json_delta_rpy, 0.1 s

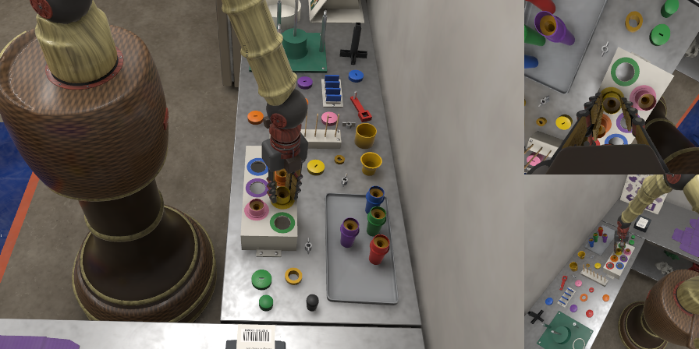R 510 -230 98, 0 0 -100, -89 -46 0, 36. Camera 474 -974 1093, -1 62 -78, 100 1 0

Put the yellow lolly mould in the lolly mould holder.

{"arm": {"position": {"x": -0.6, "y": 0.1, "z": -1.3}, "grip": 0.25}}
